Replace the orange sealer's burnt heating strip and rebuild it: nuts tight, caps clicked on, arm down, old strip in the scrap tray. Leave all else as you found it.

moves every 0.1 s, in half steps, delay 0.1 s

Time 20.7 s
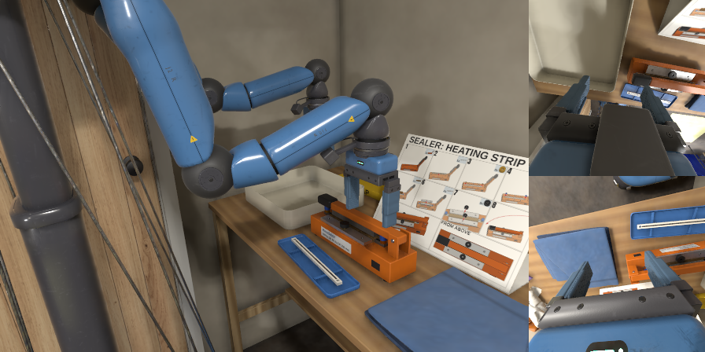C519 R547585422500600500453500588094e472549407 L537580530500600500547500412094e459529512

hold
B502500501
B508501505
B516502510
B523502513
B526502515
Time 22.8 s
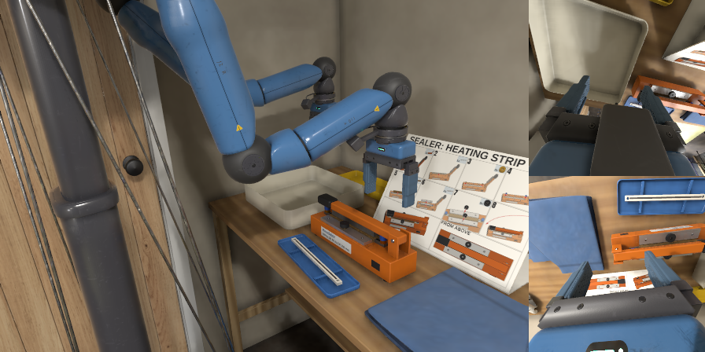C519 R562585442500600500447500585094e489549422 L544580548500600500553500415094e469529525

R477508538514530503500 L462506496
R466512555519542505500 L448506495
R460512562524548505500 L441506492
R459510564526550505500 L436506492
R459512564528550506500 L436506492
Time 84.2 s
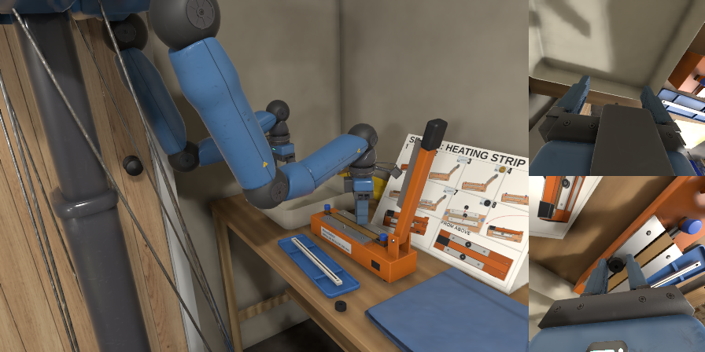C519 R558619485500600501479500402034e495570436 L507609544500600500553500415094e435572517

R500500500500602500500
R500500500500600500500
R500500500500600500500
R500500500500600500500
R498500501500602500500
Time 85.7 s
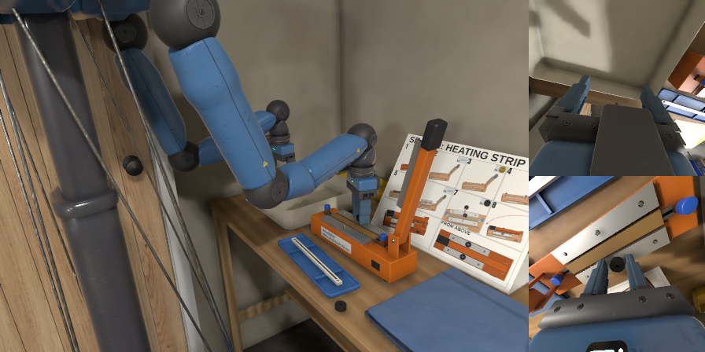C519 R558619485500600500495500600034e495570437 L507609544500600500553500415094e435572517

R499500498500600500500
R500500500500600500500
R500498500500602500500
R498498501500602500500
R498500501500600500500
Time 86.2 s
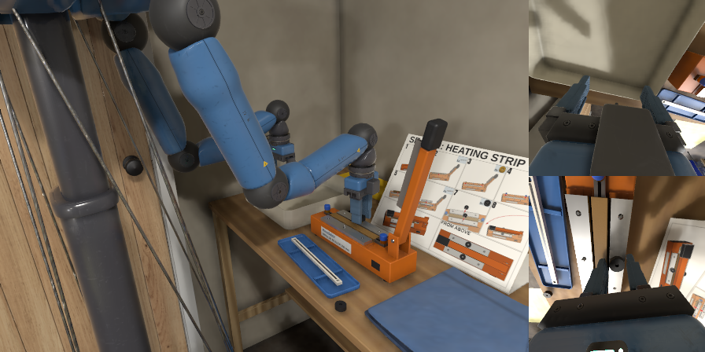C519 R558619485500600500579500561034e495570437 L507609544500600500553500415094e435572517

R500500500500600500500
R500500500500600500500
R500498500500602500500
R500500500500598500500
R500500500500580500500
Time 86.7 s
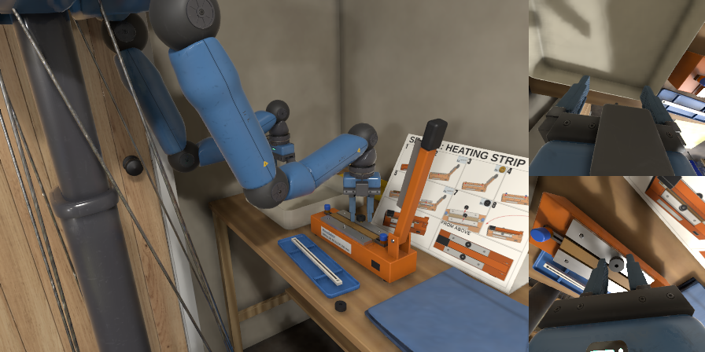C519 R558619485499600500596501471034e496570437 L507609544500600500553500415094e435572517

R500500500500556500500
R500498500500530500500
hold
hold
hold
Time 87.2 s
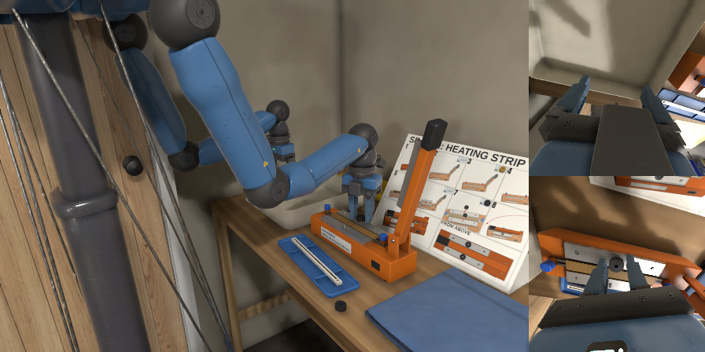C519 R558619485499600500579501439034e496570437 L507609544500600500553500415094e435572517

R499500498500500500481
hold
hold
hold
hold
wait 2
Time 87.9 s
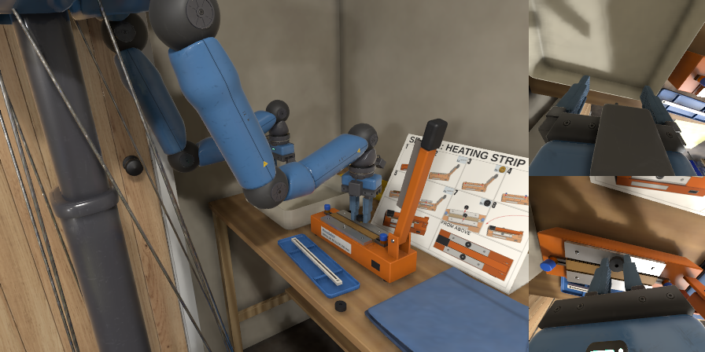C519 R558619485499600500579501439025e496570437 L507609544500600500553500415094e435572517

hold
R502500499499488498500
R502500499499468498500
R502500499499444498500
R502500499499418498500
R500500500499404498500
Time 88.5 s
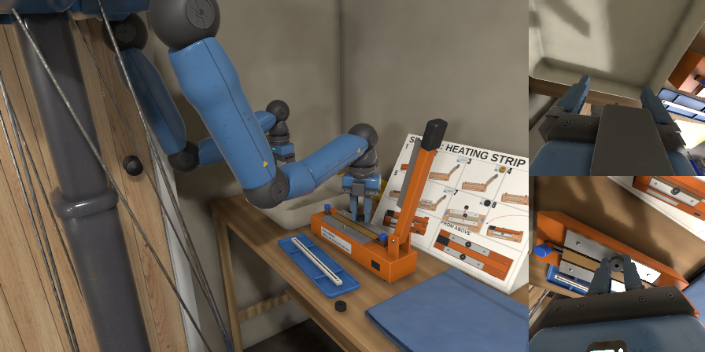C519 R558619485499600500594501467025e496570437 L507609544500600500553500415094e435572517

R500500500500400500500
R500500500500398500500
R500500500502398499500
R500500500502400499500
R499500498500400500500
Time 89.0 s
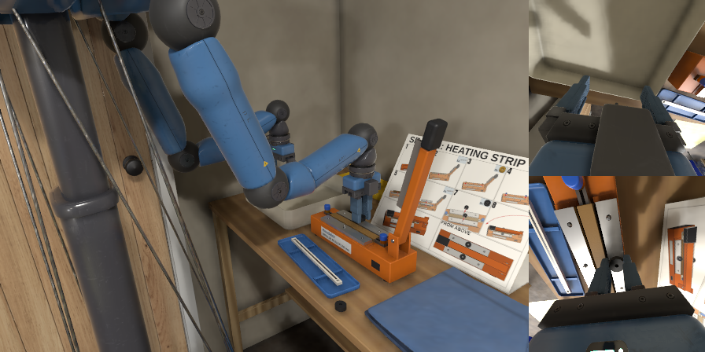C519 R558619485500600500581501558025e496570437 L507609544500600500553500415094e435572517

R499500498500398500500
R497500499500398500500
R497500499500400500500
R497500499500400500500
R497500499500398500500
